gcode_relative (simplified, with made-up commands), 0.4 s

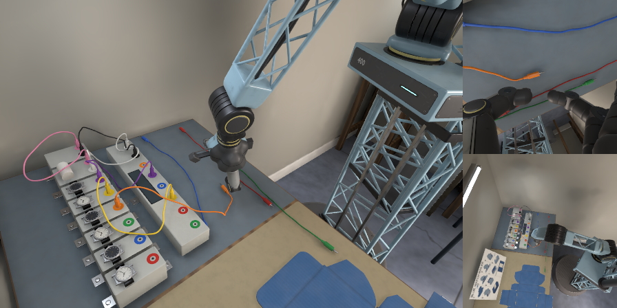R 596 82 70, -11 -30 -95, 13 -95 29, 23, tips 0 -24 158, 30 124 157, 0 22 160, -30 124 157. Base. Camera 756 662 612, -22 -76 -61, -97 21 9

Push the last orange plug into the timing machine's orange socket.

G91 G1 X0.3 Y0.7 Z0.2 A-3.1 B4.2 C22.2 S23.2
